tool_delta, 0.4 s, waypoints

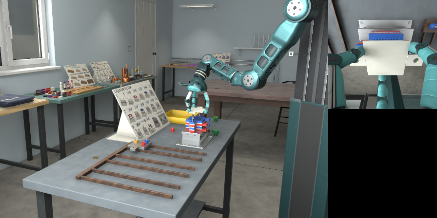R 168 343 1522, 0 100 -2, 79 1 61, 86, tips 0 -46 153, 55 32 153, -39 23 159. Base. Camera 1316, 0 22 98, 100 -1 0

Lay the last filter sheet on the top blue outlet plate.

R502500506500500500485t500516497i480489499m510494499 B500500500
